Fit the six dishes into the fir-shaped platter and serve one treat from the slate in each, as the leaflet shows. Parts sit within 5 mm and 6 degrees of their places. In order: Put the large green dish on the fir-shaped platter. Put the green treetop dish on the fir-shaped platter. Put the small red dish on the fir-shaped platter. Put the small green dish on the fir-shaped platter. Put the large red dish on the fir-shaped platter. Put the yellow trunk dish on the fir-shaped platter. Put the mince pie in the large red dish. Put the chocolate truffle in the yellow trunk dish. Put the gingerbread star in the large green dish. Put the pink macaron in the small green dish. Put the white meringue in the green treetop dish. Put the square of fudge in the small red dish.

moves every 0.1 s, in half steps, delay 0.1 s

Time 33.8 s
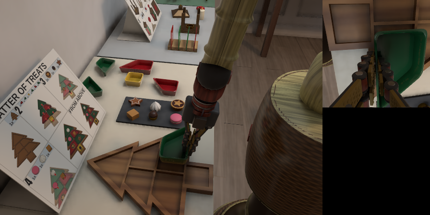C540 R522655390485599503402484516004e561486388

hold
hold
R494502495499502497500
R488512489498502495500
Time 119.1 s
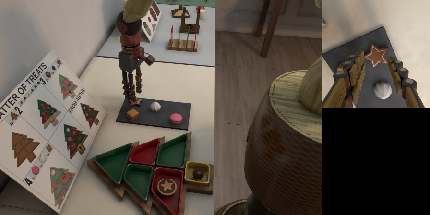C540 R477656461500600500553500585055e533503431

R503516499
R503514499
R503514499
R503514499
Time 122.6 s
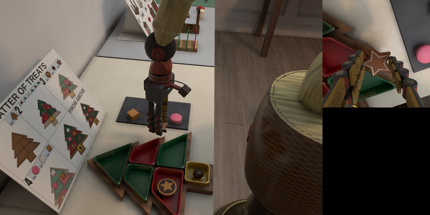C540 R504649404499600502549499587044e543483396

R537518427
R524522458496498498500
R511518483
R505508496
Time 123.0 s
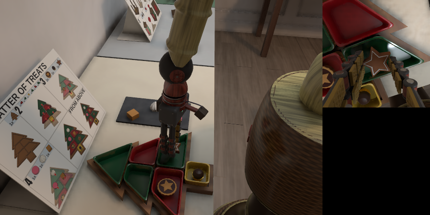C540 R510654390500600501547499588044e542485389

R503500499499500502500
hold
hold
R501506503
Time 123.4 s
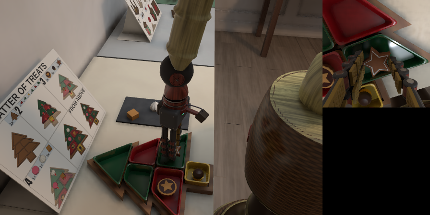C540 R511655390500600500547500588044e542486389

R497518505
R498528504
R502530501
R502522501
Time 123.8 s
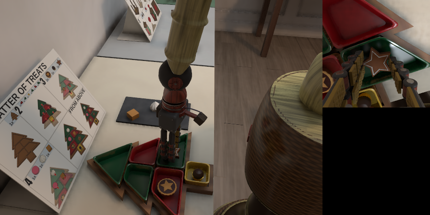C540 R510660390500600500547500588044e537491390

R504512502
R504502502
hold
Re477504497
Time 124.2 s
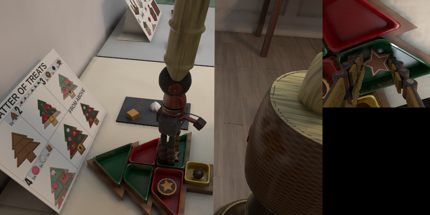C540 R510662390500600500547500588044e536492390

hold
hold
R502496501
hold
hold
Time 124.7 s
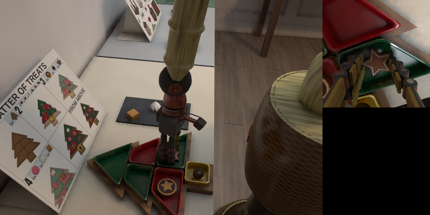C540 R510662390500600500547500588044e535492390

hold
R502498501500500500511
hold
hold
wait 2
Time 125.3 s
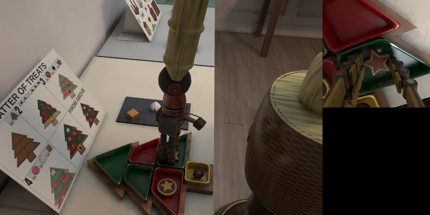C540 R510662390500600500547500588049e535492390

R504496500
hold
R504488502
R504476502
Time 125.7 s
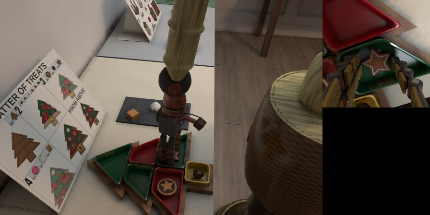C540 R510662390500600500547500588055e536491390

R503454508
R505436521500504500500
R509438549500520500500
R513456576500536500500
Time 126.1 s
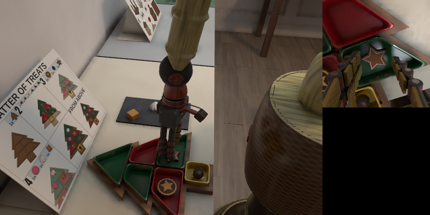C540 R510652393500600500550500587055e544482393

R514476595500550500500
R516488600501558498500
R516496600501562498500
R517500599503564499500
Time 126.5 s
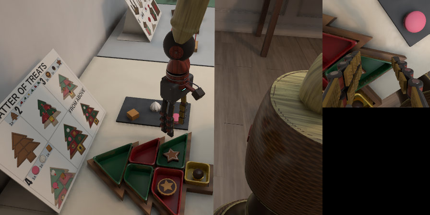C540 R513647416500600499582501557055e549480407

R516504591503562499500
R514508579503558499500
R511510557503546499500
R508512533503530499500
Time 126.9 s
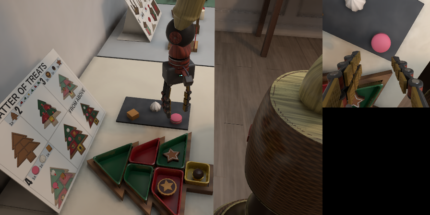C540 R516649432500600499597500522055e550482418

R503508515502516501500
hold
hold
hold
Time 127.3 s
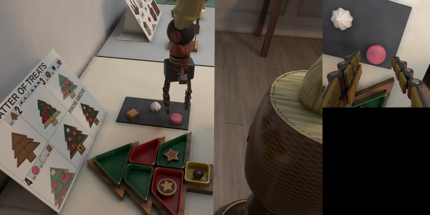C540 R516651435500600500599500512055e550483419

hold
R501514498
R501530498
R503540499
